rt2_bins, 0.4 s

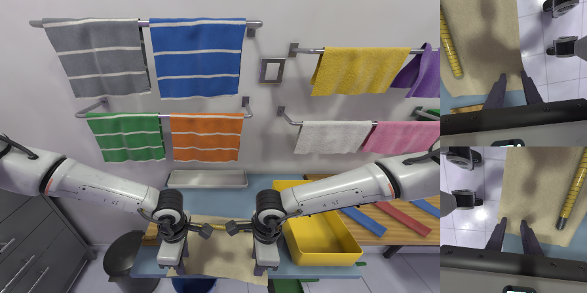R 394 -112 16, 0 -1 -100, 100 -6 0, 33. L 398 113 15, 1 0 -100, -100 6 -1, 35. Base. Head 0 32. Camera 160 0 577, 85 0 -53, 0 -100 0

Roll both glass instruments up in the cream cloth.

0 128 128 127 128 128 128 185 128 128 127 128 128 128 185 128 128 128 128 128
